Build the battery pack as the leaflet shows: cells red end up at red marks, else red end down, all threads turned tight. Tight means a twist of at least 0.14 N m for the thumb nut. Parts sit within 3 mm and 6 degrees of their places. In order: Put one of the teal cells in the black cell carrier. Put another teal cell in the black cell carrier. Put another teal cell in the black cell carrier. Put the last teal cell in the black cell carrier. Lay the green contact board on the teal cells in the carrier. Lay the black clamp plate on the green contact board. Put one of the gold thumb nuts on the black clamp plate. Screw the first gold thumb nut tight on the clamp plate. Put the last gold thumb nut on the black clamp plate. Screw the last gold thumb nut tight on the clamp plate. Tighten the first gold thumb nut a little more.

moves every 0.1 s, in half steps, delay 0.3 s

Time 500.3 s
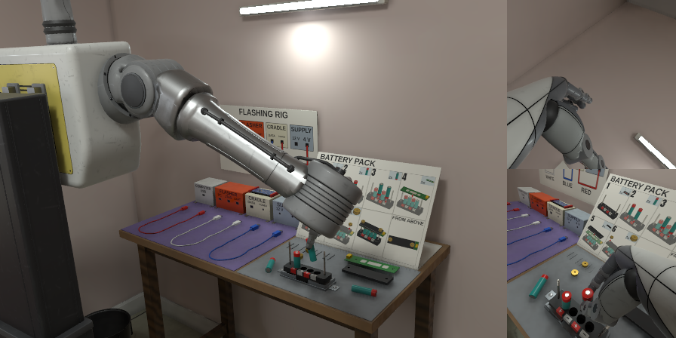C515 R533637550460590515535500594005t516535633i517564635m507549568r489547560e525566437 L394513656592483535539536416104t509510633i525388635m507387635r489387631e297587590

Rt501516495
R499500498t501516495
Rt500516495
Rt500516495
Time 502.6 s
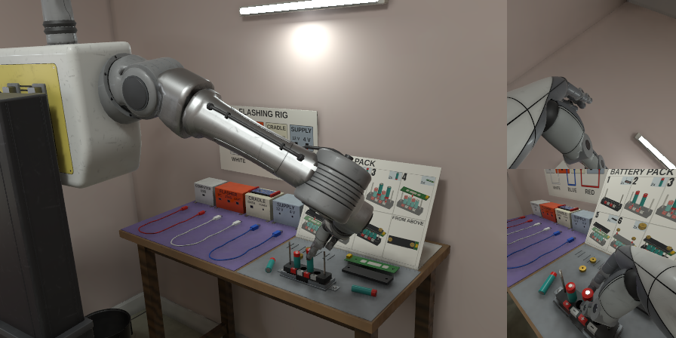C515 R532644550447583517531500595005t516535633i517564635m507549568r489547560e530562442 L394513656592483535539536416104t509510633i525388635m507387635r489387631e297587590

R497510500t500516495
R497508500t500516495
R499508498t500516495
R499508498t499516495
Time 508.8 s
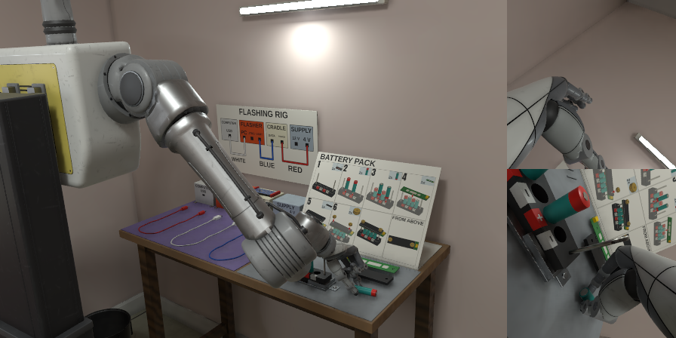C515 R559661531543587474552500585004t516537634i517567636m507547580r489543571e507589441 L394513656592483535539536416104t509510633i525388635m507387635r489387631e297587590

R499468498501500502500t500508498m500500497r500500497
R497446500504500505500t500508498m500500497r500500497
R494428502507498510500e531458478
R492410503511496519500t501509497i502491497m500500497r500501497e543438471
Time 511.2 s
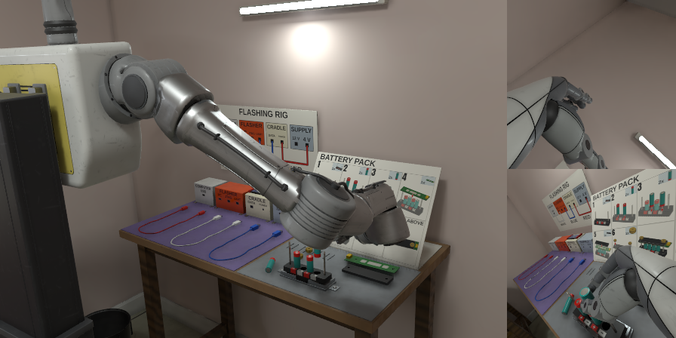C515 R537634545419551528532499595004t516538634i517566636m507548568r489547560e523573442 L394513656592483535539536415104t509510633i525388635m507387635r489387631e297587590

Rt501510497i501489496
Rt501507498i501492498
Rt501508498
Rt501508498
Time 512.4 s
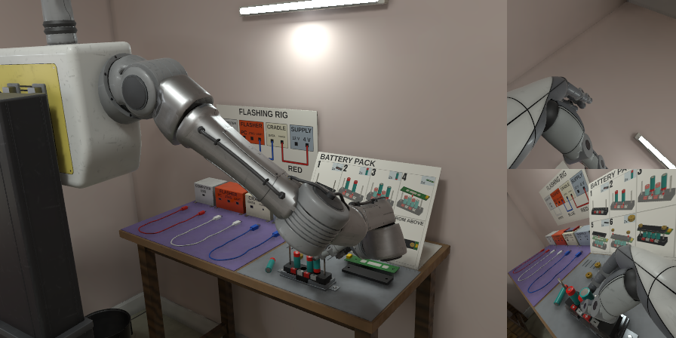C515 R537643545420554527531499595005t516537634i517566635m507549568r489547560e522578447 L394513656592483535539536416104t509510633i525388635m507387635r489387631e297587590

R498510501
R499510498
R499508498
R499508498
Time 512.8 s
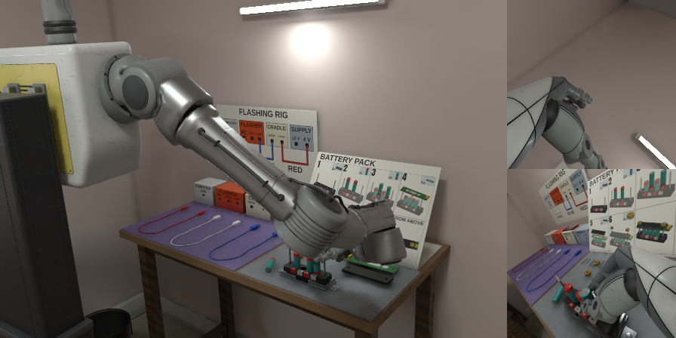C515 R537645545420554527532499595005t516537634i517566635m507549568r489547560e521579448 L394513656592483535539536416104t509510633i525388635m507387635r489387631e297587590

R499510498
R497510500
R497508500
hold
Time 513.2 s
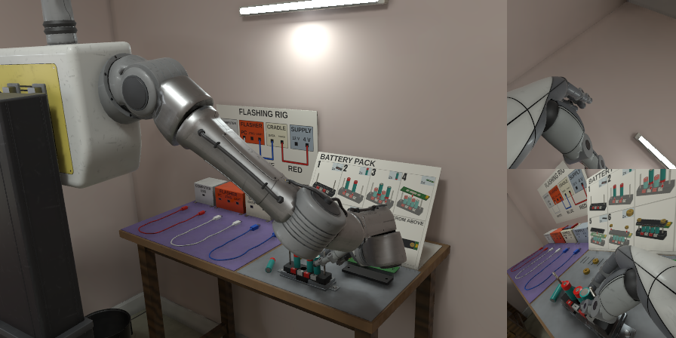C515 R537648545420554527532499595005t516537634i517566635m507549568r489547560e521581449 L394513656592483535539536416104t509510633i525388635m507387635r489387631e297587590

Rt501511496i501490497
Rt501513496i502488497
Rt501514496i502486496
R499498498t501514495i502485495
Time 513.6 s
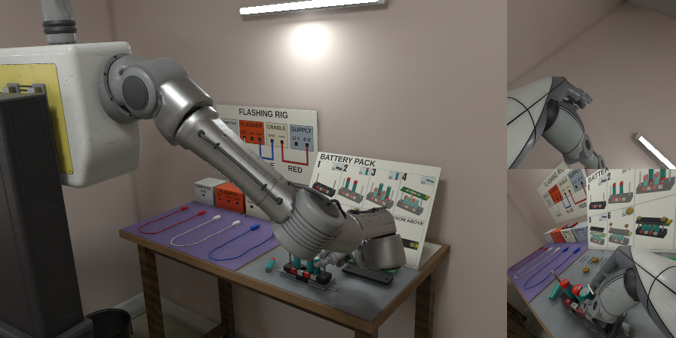C515 R537649545420554527531499595005t516537634i517566635m507549568r489547560e520582450 L394513656592483535539536416104t509510633i525388635m507387635r489387631e297587590

Rt501515495
Rt501515495
Rt501515495
R499498498t501515495
Rt501515495
Rt501515495
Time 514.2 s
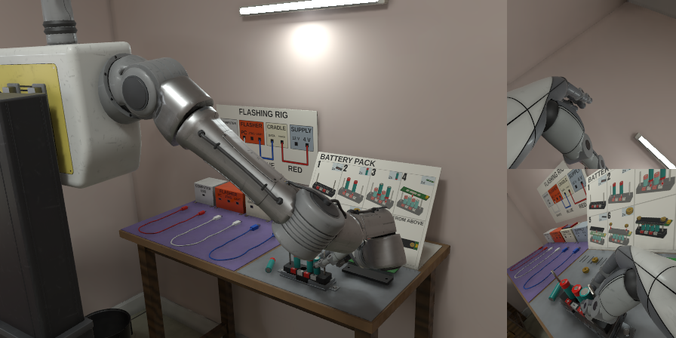C515 R537649545420554527532499595004t516537634i517566635m507549568r489547560e520582450 L394513656592483535539536416104t509510633i525388635m507387635r489387631e297587590

Rt501515495
Rt501510497i502490497
R499500498t500503499i500497499
R499502498t500499500i500501500
hold
Rt500499500
Rt500499500i500501500
Rt500497500i500503500
Rt499493500i500506500m500500502r500498504
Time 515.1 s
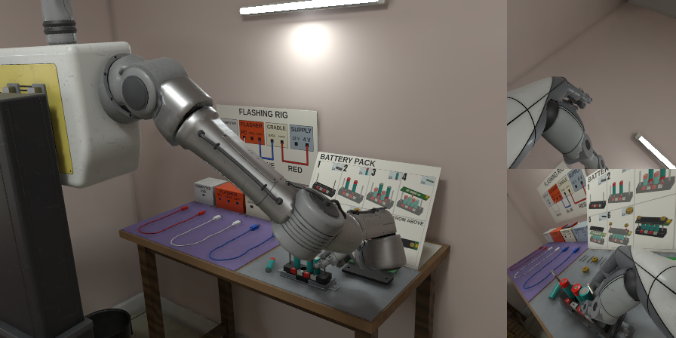C515 R537649545420554527531499595007t516535634i517568636m507549568r489547560e520582450 L394513656592483535539536416104t509510633i525388635m507387635r489387631e297587590

Rt499495500i499504500m500498507r500497507
Ri500501500m500499505r500497507
Rt500499500m500498505r500499506
Ri500499500m499498504r500500504
R497494500m499499504
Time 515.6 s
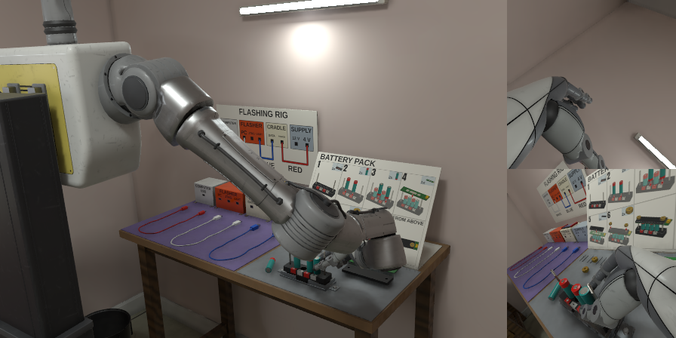C515 R537649545420554527532499595015t515529634i516573636m507548572r489544566e520582450 L394513656592483535539536416104t509510633i525388635m507387635r489387631e297587590

R497480500
R497462500499498498500m500500502r500500501
R494438502498494494500m500501502
R489416505498488487500
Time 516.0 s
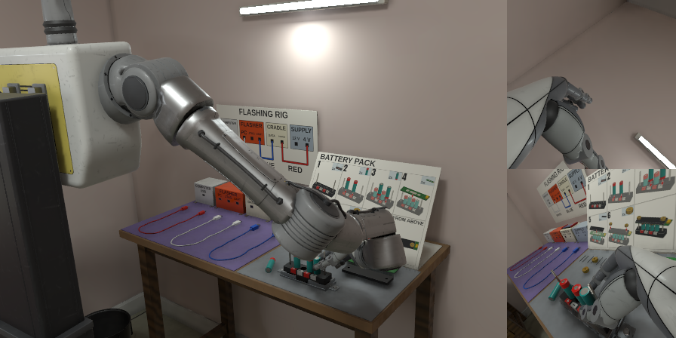C515 R537649545420554527532499595014t515529634i516573636m507546577r489544570e520582450 L394513656592483535539536416104t509510633i525388635m507387635r489387631e297587590

R481400511495478476500m500501502
R473398517494470468500e551414488
R467412522493464460500
R465432523497462455500
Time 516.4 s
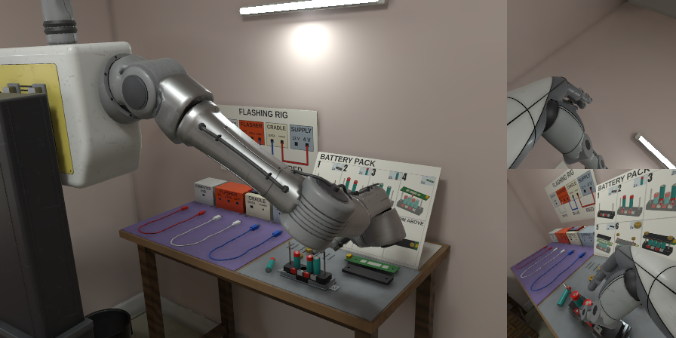C515 R536635546423560521525499597015t515529634i516573636m507547579r489544571e524575445 L394513656592483535539536416104t509510633i525388635m507387635r489387631e297587590

R464448522501460454500
R464460519502460456500
R463470517505460456500
R462478516510460456500
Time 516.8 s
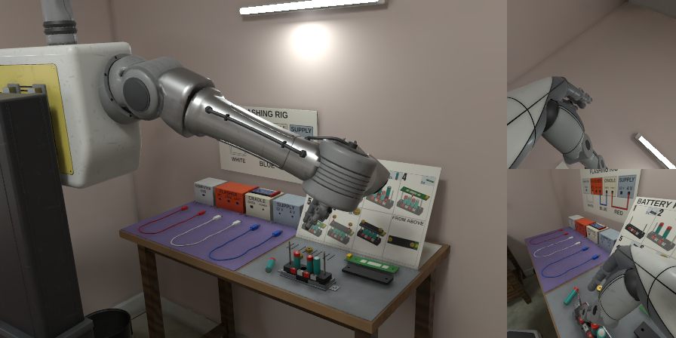C515 R530619550442582500499499600015t515529634i516573636m507547580r489544571e533558444 L394513656592483535539536416104t509510633i525388635m507387635r489387631e297587590

R462486516512460456500
R462492516516460458500
R462500516520460460500
R462506513523460461500
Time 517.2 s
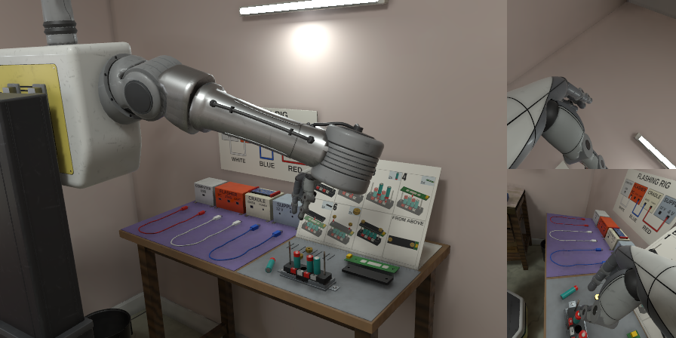C515 R524614553473596492470500595015t515529634i516573636m507547580r489544571e537552448 L394513656592483535539536416104t509510633i525388635m507387635r489387631e297587590

R463512510526460461500
R464518509528460464500
R464526509531460468500
R467532509534460468500
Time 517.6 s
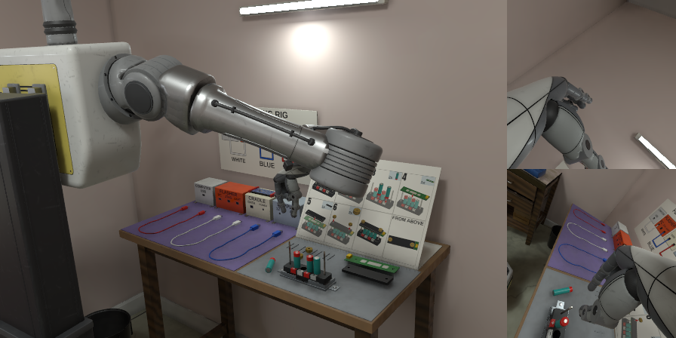C515 R517615557504600503443500582015t515529634i516573636m507547580r489544571e537554449 L394513656592483535539536416104t509510633i525388635m507387635r489387631e297587590

R467540509536460471500
R469550508537460473500
R470564507539460476500
R472578506540460480500
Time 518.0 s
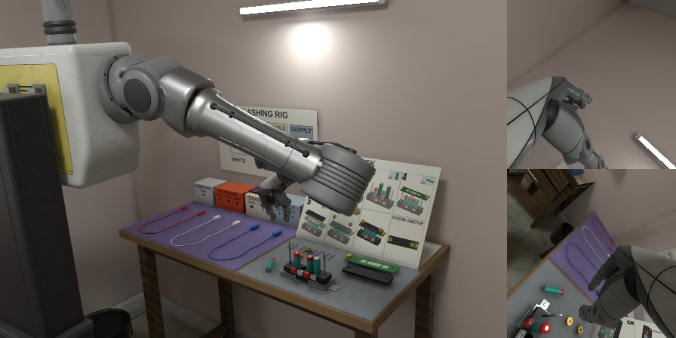C515 R511621561523593530422500562015t515529634i516573636m507547580r489544571e533561447 L394513656592483535539536416104t509510633i525388635m507387635r489387631e297587590

R474594505537464486500
R479602505532470489500
R488596504522480493500
R497580500512490496500
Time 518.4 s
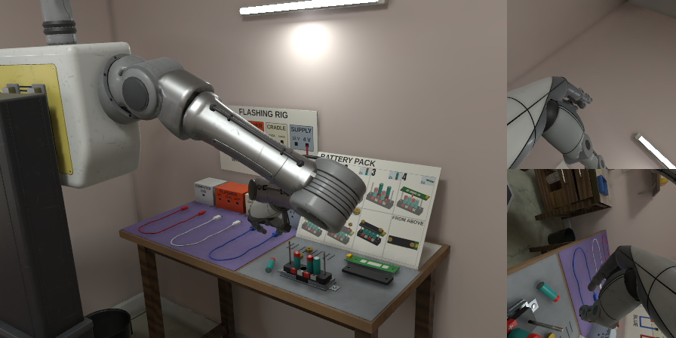C515 R505635564524575561407500537015t515529634i516573636m507547580r489544571e528567444 L394513656592483535539536416104t509510633i525388635m507387635r489387631e297587590

R500556497504496499500
R500534497
R500516497
hold
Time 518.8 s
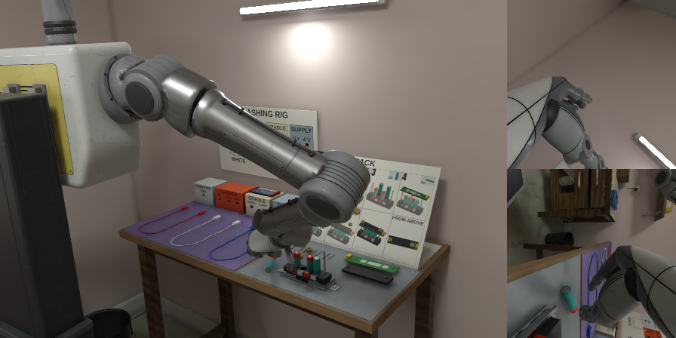C515 R502653566519565574403500525015t515529634i516572636m507547580r489544571e533566454 L394513656592483535539536416104t509510633i525388635m507387635r489387631e297587590

hold
hold
R500508500e512490526
R502516499502498499500
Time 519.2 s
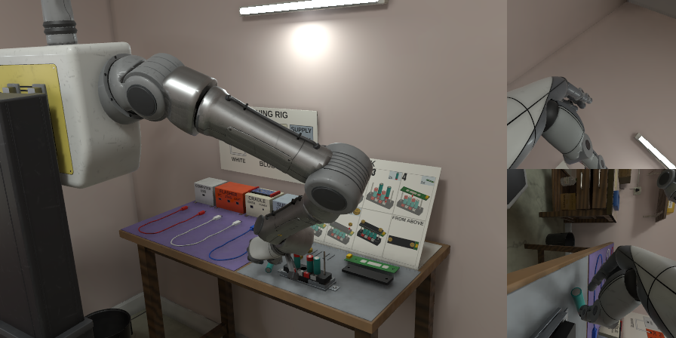C515 R503657565518565574403500524015t515529634i516572636m507547580r489544571e536565459 L394513656592483535539536416104t509510633i525388635m507387635r489387631e297587590

R503520500
R503518500
hold
hold
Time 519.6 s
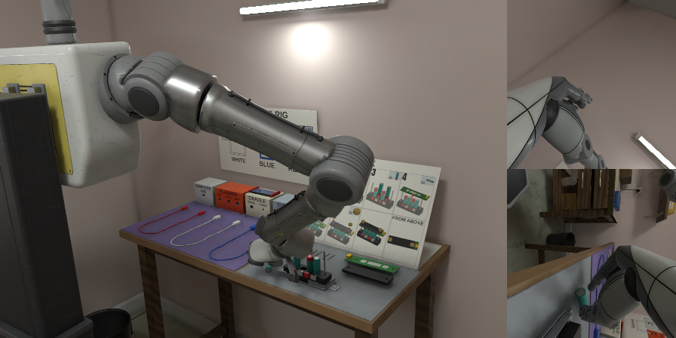C515 R503659566518564575403500524015t515529634i516572636m507547580r489544571e538562464 L394513656592483535539536416104t509510633i525388635m507387635r489387631e297587590

hold
hold
Rt500502500i500497500
Rt501505500i500494500
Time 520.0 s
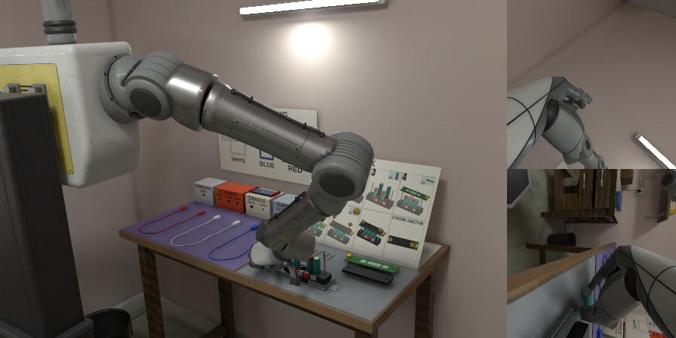C515 R503661566518564575403500523015t515529634i516572636m507547580r489544571e539561468 L394513656592483535539536416104t509510633i525388635m507387635r489387631e297587590

Ri500494500
Rt501504500i501494500
Rt501504500i501494500
Ri500498499
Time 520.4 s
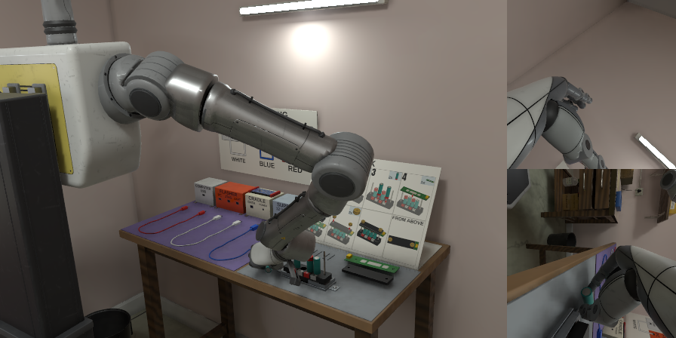C515 R503661566518564575403500523010t516532634i516569636m507547580r489544571e539561468 L394513656592483535539536416104t509510633i525388635m507387635r489387631e297587590

Rt500503499i500494498
R499500498t501510497i502488496m500500497r500500497
Rt501517494i503482493
Rt501518494i503481493m500500496r500500497
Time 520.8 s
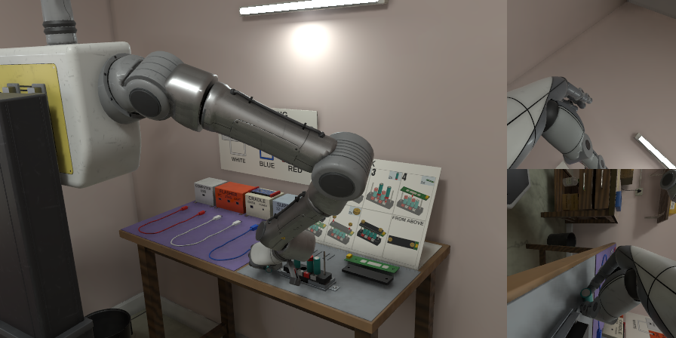C515 R503661566518564575403500523006t516534635i517566636m507547580r489544571e539561468 L394513656592483535539536416104t509510633i525388635m507387635r489387631e297587590

R499496498t501518494m500500497r500500497
R499484498t501518494m500500497r500500497
R497468500498502501500t501518494m500500497r500500497
R496456498496504501500t501518494m500500497r500501497
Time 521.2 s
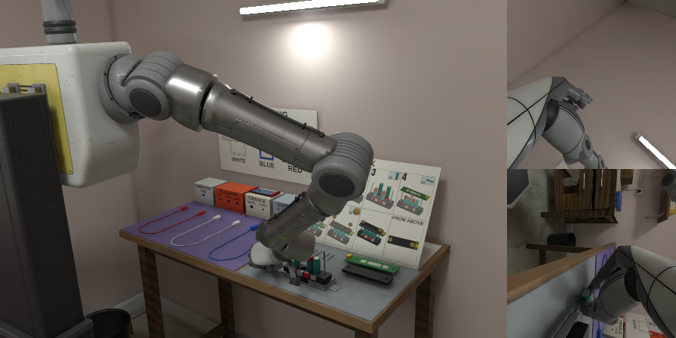C515 R503661566518564575403500523004t516535634i517564635m507547577r489544568e539561468 L394513656592483535539536416104t509510633i525388635m507387635r489387631e297587590

R499448496493506500500t501518494m500500497r500501497
R507440492491510502500t501518494m500500497r500501497
R509422498482520506500t501518494m500500497
R514408499471532511500t501518494m500500497r500501498
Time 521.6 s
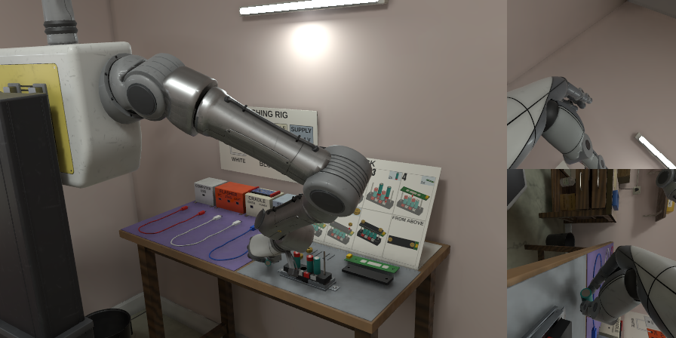C515 R503654566519566572403500525004t516535634i517563635m507547573r489544564e535565458 L394513656592483535539536415104t509510633i525388635m507387635r489387631e297587590

R522408496466540515500t501518494m500501497
R524416495466542518500t501518494r500502499
R521430495465540520500t501518494
R521438495467540522500t501518494
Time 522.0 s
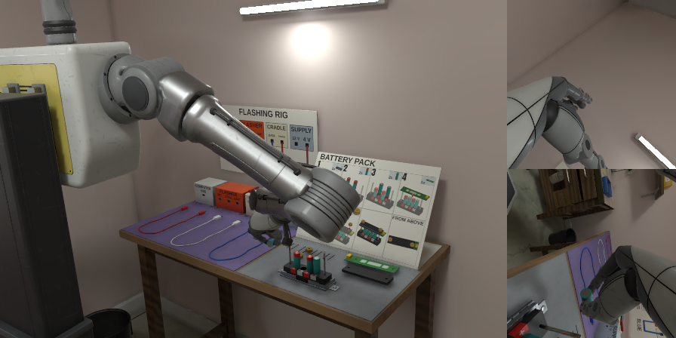C515 R506638564525578557409500541004t516535634i517563635m507548569r489545561e526571445 L394513656592483535539536416104t509510633i525388635m507387635r489387631e297587590

R524448495469540525500t501518494e519488526
R524454495470542530500t501518494
R525460494472542533500t501518494
R527466493475540533500t501518494
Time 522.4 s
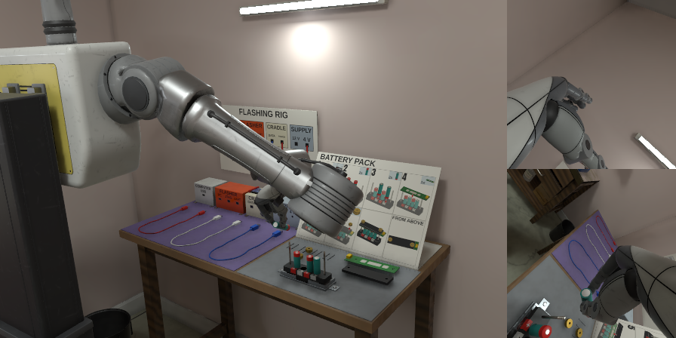C515 R511624562524593528425500566005t516535634i517563635m507549568r489547560e528570446 L394513656592483535539536416104t509510633i525388635m507387635r489387631e297587590

R528472491478540534500t501518494
R527478490479540535500t501518494
R527486490483540537500t501518494
R529492489486540538500t501518494
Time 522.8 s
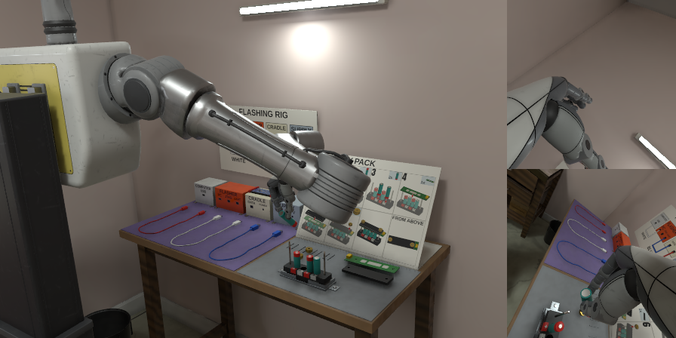C515 R516617559506600504447500585005t516535634i517563635m507549568r489547560e532566450 L394513656592483535539536416104t509510633i525388635m507387635r489387631e297587590

R529502486490540540500t501518494
R528508484492540540500t501518494
R528522484495540541500t501518494
R528538484497538540500t501518494
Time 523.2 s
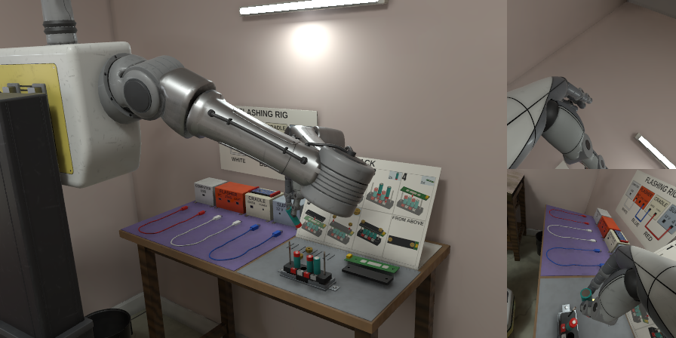C515 R521615557477597494475500597005t516535634i517563635m507549568r489547560e533562449 L394513656592483535539536416104t509510633i525388635m507387635r489387631e297587590

R525562484500536537500t501518494
R523580483502534533500t501518494
R513584488502524523500t501518494
R507572492503512510500t501518494
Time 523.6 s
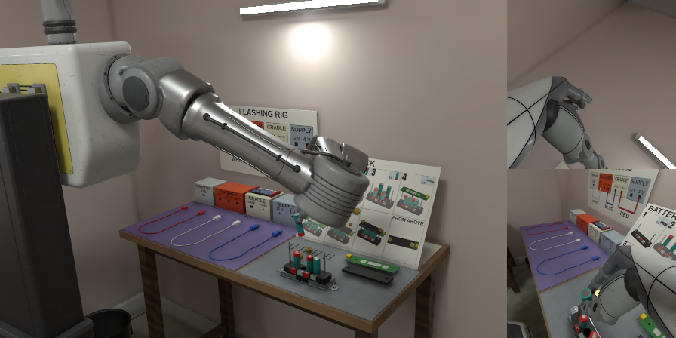C515 R526621554448586501503500600005t516535634i517563635m507549568r489547560e530565445 L394513656592483535539536416104t509510633i525388635m507387635r489387631e297587590

R500552497501504502500t501519494
R499534498t501519494
R499516498t501519494
Rt501518494
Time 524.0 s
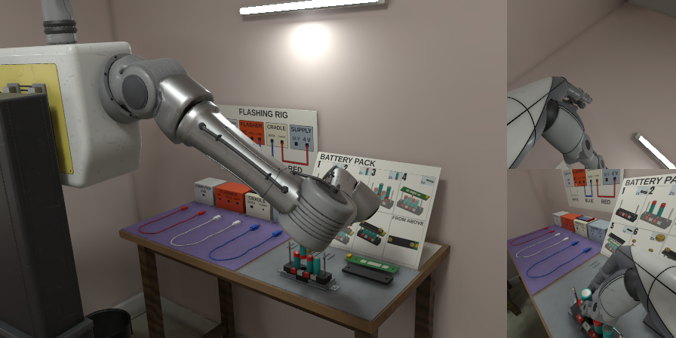C515 R529637553437577511518500598005t516535634i517563635m507549568r489547560e523575445 L394513656592483535539536416104t509510633i525388635m507387635r489387631e297587590

Rt501518494
R499498498t501518494
Rt501518494
R497504500t501518494
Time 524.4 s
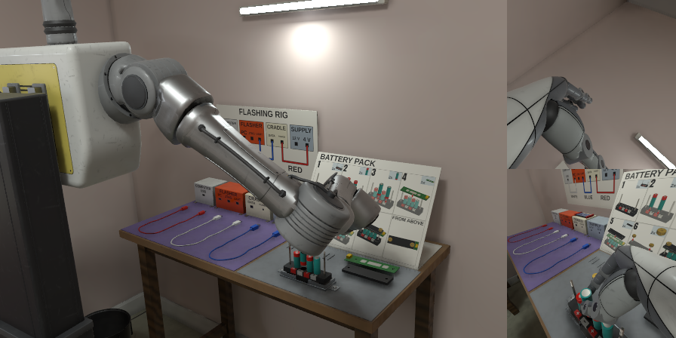C515 R529640553437577511518500598005t516535634i517564635m507549568r489547560e522578446 L394513656592483535539536416104t509510633i525388635m507387635r489387631e297587590

R497508500498500501500t501518494
R498510501t501519494
R500508500t501519494
R499508498t501518494
R499508498t501518494
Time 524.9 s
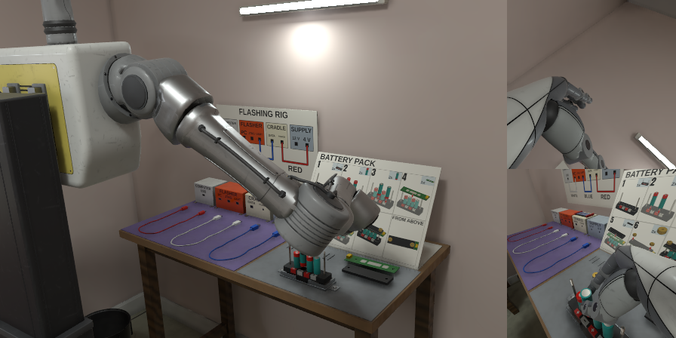C515 R528641553437577511518500598005t516535634i517564635m507549568r489547560e522578446 L394513656592483535539536416104t509510633i525388635m507387635r489387631e297587590

R497508500t501518494
R497508500t501518494
R499510498t501518494
R499510498t501519494
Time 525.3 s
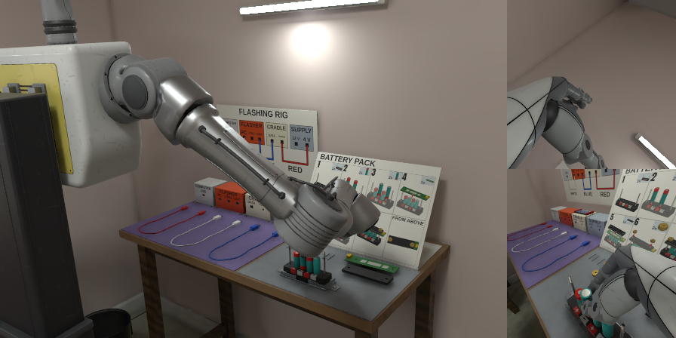C515 R529644553437577511518501598005t516535634i517564635m507549568r489547560e521579447 L394513656592483535539536416104t509510633i525388635m507387635r489387631e297587590

R499510498t501519494
R499510498t501518494
R499510498t501518494
R499510498t501519494
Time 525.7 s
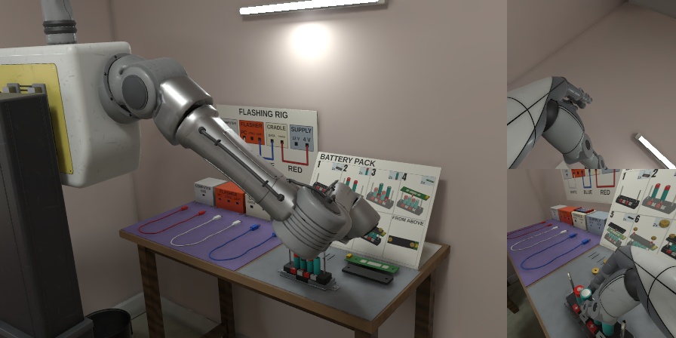C515 R528646553437577511518501598005t516535634i517564635m507549568r489547560e520580448 L394513656592483535539536416104t509510633i525388635m507387635r489387631e297587590

R500506500t501519494
Rt501518494
R499498498t501518494
Rt501518494i503483494
